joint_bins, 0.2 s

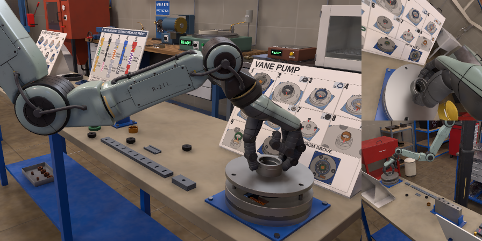R joints -10 23 88 5 -75 -8, 707 149 106, 0 0 -100, 95 32 0, 47, tips 20 22 149, 31 88 150, 8 88 150, -14 52 67. Torso joints 693. Base. Camera 622 -575 430, -14 94 -31, 99 15 0

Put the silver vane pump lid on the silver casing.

128 127 126 128 131 128 72 128 128 128 128 128 128 128 128 128 128 128 128 128 128 128 128
